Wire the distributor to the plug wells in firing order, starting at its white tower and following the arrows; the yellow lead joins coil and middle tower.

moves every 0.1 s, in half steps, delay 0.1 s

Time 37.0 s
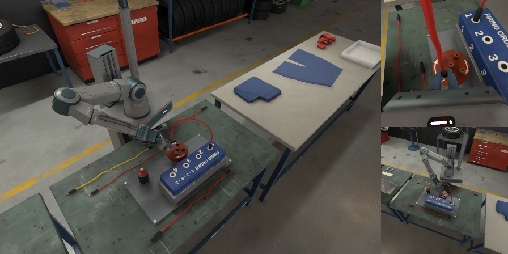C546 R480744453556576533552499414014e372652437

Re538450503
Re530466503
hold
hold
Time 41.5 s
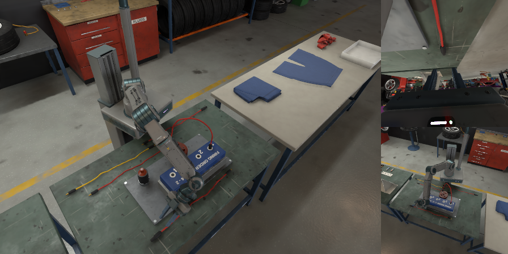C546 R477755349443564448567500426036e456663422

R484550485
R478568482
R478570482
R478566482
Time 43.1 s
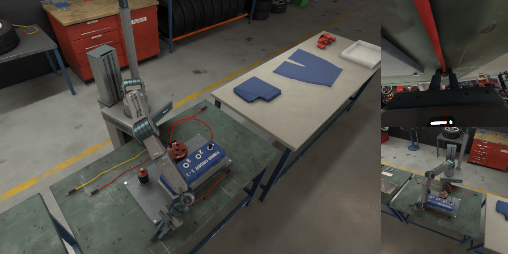C546 R470778342445565448568500427018e455681418

R541444492491500490500
R564438490485500481500
R580442487483500472500e508464509
R586450487482500468500
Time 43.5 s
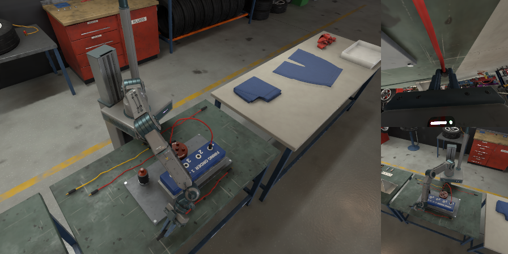C546 R482766340453567442567485428018e457673420

R585456490482500465500
R590460492485500462500
R591458493486500461500
R588458496489500461500e503482506
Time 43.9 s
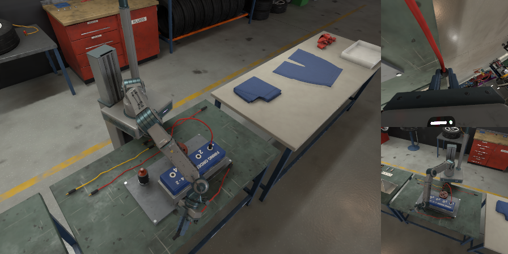C546 R501757339471570435559460430018e460668422

R588456499492500461500
R586456503494500460500
R586454509496500460500
R583452514499502460500
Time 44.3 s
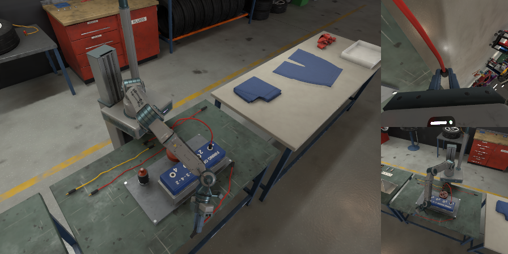C546 R519748339490572431545442432018e460664424

R577448525503502459500
R570444536505502461500e483462508
R554442551508502461500e470452506
R536446564510502461500e457440509
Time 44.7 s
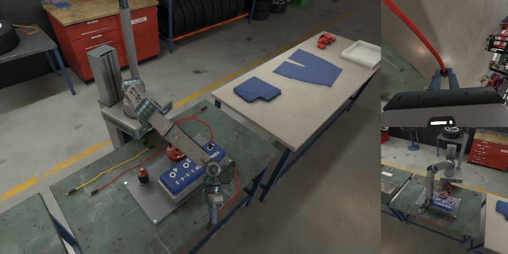C546 R533737347510574434525434430018e458656425

R516452577512502462500e445430514
R496458585515502463500
R479470587519502464500
R464478586521504467500
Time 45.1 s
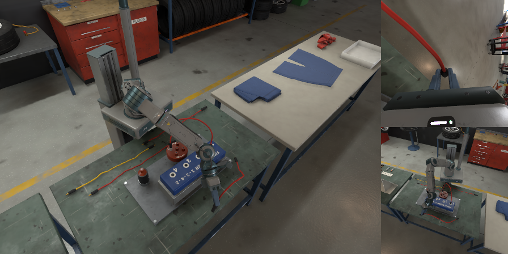C546 R534728364529575441506437423018e445641429

R456486586524504467500e418448517
R452490587526504469500e411458515
R446494584527504470500
R443498584528504472500
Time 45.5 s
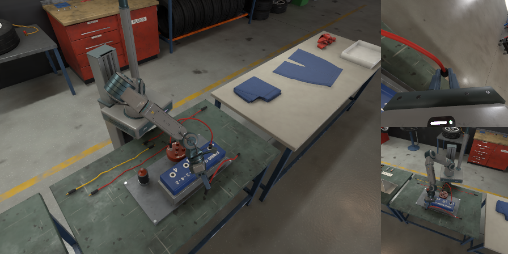C546 R524725381545576453491451413018e428631433

R442500585531502475500
R441502583532504476500
R441504583535504479500
R439508585536504481500
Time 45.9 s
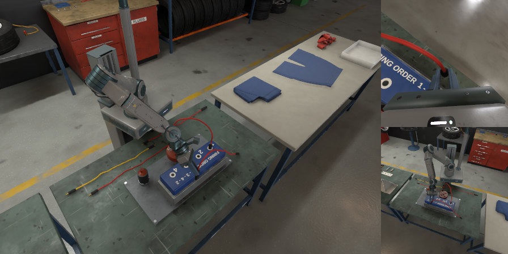C546 R512725399556576468481475405018e411627437

R440512586533504483500
R442516588532504487500
R461522576525502491500
R489528553514500495500
